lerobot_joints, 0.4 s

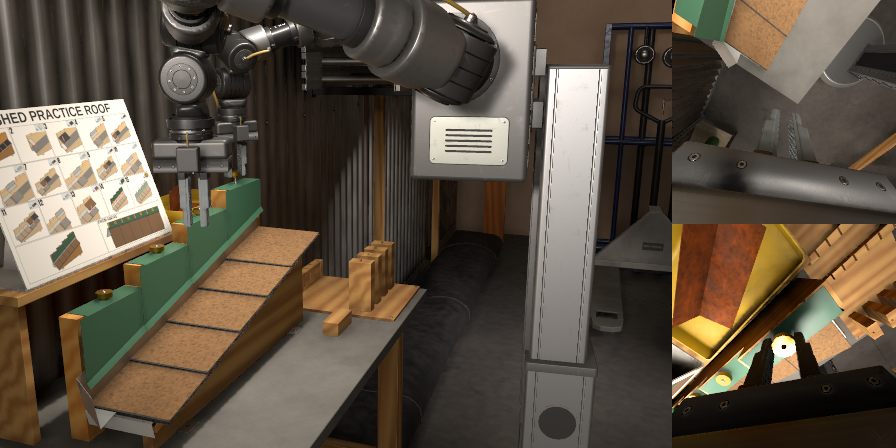R joints 107 24 -126 73 -67 23 -6, 628 -298 384, 0 0 -100, -58 -81 0, 27. L joints 117 44 -119 125 -72 10 -87, 441 299 414, 0 0 -100, -96 -26 0, 14. Torso joints 922. Base. Camera -22 1237 652, 24 -94 -24, -97 -25 -1
{"right_j1.pos": 107.4, "right_j2.pos": 24.4, "right_j3.pos": -125.8, "right_j4.pos": 73.2, "right_j5.pos": -66.9, "right_j6.pos": 22.8, "right_j7.pos": -5.7, "right_grip.pos": 25, "left_j1.pos": 116.8, "left_j2.pos": 43.7, "left_j3.pos": -118.5, "left_j4.pos": 124.6, "left_j5.pos": -71.7, "left_j6.pos": 10.5, "left_j7.pos": -87.0, "left_grip.pos": 12, "t1.pos": 921.7, "forward.pos": 0.0, "left.pos": 0.0, "turn_left.pos": 0.0}

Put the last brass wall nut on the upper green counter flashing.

{"right_j1.pos": 107.0, "right_j2.pos": 24.5, "right_j3.pos": -125.8, "right_j4.pos": 73.3, "right_j5.pos": -66.6, "right_j6.pos": 22.3, "right_j7.pos": -5.6, "right_grip.pos": 0, "left_j1.pos": 116.8, "left_j2.pos": 43.7, "left_j3.pos": -118.5, "left_j4.pos": 124.6, "left_j5.pos": -71.7, "left_j6.pos": 10.5, "left_j7.pos": -87.0, "left_grip.pos": 12, "t1.pos": 921.7, "forward.pos": 0.0, "left.pos": 0.0, "turn_left.pos": 0.0}
